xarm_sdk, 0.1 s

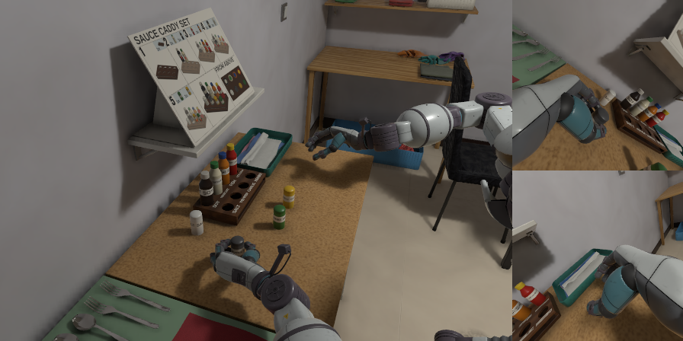R 715 -408 95, 74 42 -53, 49 -87 1, 58, tips 21 19 153, 30 97 155, 6 97 154. L 798 112 55, 32 -88 -34, -94 -34 1, 31, tips 22 -31 153, 30 -82 155, 6 -83 154. Base. Camera 487 792 768, 30 -79 -53, -94 -35 0
right.set_servo_cartesian([714.8, -407.7, 95.1, 178.8, -58.1, 30.7])
right.set_gripper_position(412)
right.move_thumb(21.4, 18.9, 153.1)
right.move_index(30.1, 96.7, 154.5)
right.move_middle(5.8, 97.1, 154.3)
left.set_servo_cartesian([798.4, 112.0, 54.9, 178.3, -70.3, -68.2])
left.set_gripper_position(220)
left.move_thumb(21.7, -31.5, 153.2)
left.move_index(30.1, -82.1, 154.6)
left.move_middle(5.9, -83.2, 154.2)
base.move(0.0, 0.0, 0.0)

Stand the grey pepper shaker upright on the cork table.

right.set_servo_cartesian([715.0, -407.5, 95.1, 178.8, -58.1, 30.7])
right.set_gripper_position(413)
right.move_thumb(21.4, 18.2, 153.4)
right.move_index(29.9, 97.2, 154.3)
right.move_middle(5.8, 97.1, 154.2)
left.set_servo_cartesian([798.4, 112.0, 51.0, 178.3, -70.2, -68.2])
left.set_gripper_position(112)
left.move_thumb(22.9, -41.5, 151.2)
left.move_index(29.9, -76.4, 153.3)
left.move_middle(6.4, -79.3, 152.5)
base.move(0.0, -0.1, 0.0)
